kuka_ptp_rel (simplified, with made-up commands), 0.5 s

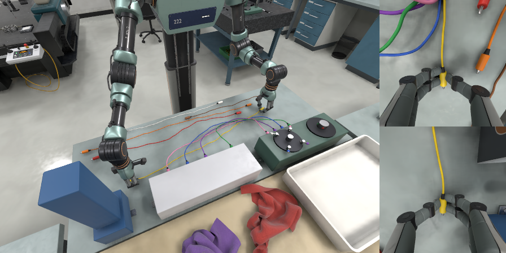R joints 34 24 43 20 -80 -17, 551 -467 866, 0 0 -100, 100 -1 0, 6, tips 0 -11 144, 12 11 146, -12 12 145. L joints -1 14 97 14 -96 11, 412 310 866, 0 0 -100, -99 -17 0, 6, tips 0 13 144, 12 -10 146, -12 -10 146. Torso joints 861. Base. Camera 934 -335 1571, -61 22 -76, 38 93 -3

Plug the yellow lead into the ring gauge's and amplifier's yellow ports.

R: PTP_REL {A1 -4.43, A2 1.94, A3 10.60, A4 2.53, A5 -5.92, A6 1.61}
R: GRIP(0.0)
R: SET_thumb({thumb_x 0.0, thumb_y -2.8, thumb_z 1.9})
R: SET_index({index_x 0.0, index_y 1.4, index_z 0.6})
R: SET_middle({middle_x 0.0, middle_y 2.3, middle_z 1.6})
L: PTP_REL {A1 0.01, A2 -0.12, A3 2.97, A4 0.19, A5 -2.78, A6 -0.04}
L: GRIP(0.0)
L: SET_thumb({thumb_x 0.0, thumb_y 2.2, thumb_z 1.6})
L: SET_index({index_x 0.0, index_y -1.0, index_z 0.6})
L: SET_middle({middle_x 0.0, middle_y -1.1, middle_z 0.7})
